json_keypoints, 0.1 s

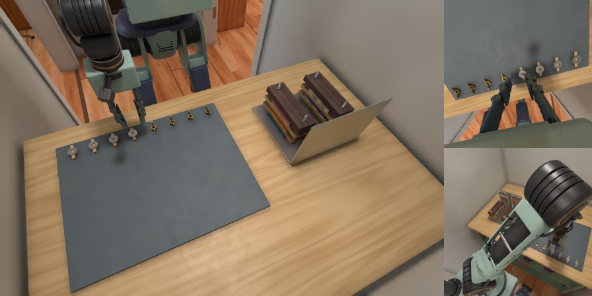R 395 -195 86, 0 0 -100, -2 -100 0, 36. Base. Camera 863 -169 605, -47 26 -84, 41 91 5
{"arm": {"points": [395.2, -195.0, 205.8, 395.8, -166.6, 85.9, 394.5, -222.6, 85.7]}, "base": [0.0, 0.0, 0.000]}

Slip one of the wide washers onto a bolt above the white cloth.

{"arm": {"points": [391.5, -207.1, 196.3, 392.1, -179.4, 76.2, 390.8, -235.4, 76.4]}, "base": [0.0, -0.1, 0.000]}
